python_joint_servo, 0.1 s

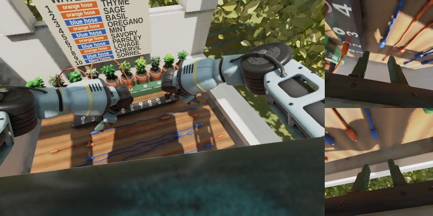R joints 97 11 -124 70 71 -92 -34, 537 -236 94, 12 -70 -71, 99 17 0, 40. L joints 88 17 -113 73 70 -104 -18, 465 250 64, -12 70 -70, -99 -17 0, 41. Torso joints 504. Base. Camera 105 -8 620, 59 -8 -80, -12 -99 0
right.servo_j([1.696, 0.194, -2.164, 1.215, 1.235, -1.609, -0.601])
right.gripper.move(0.040)
left.servo_j([1.535, 0.292, -1.974, 1.278, 1.228, -1.820, -0.306])
left.gripper.move(0.041)
torso.move(0.504)
base.move(0.000, 0.000, 0.000)

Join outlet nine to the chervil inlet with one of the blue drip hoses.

right.servo_j([1.640, 0.163, -2.193, 1.148, 1.225, -1.558, -0.588])
left.servo_j([1.536, 0.356, -1.984, 1.340, 1.211, -1.806, -0.298])
